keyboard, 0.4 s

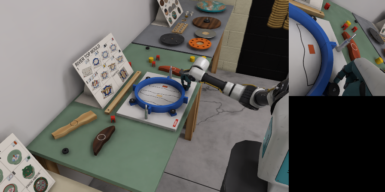R 239 920 1279, 1 100 -1, -38 1 92, 19, tips 14 23 124, 17 69 126, 7 45 69, -10 41 63, -21 40 56. Base. Camera 970, 0 61 79, 100 1 0

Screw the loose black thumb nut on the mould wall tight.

> x17 thumb -7 13 0 index 8 -12 -1
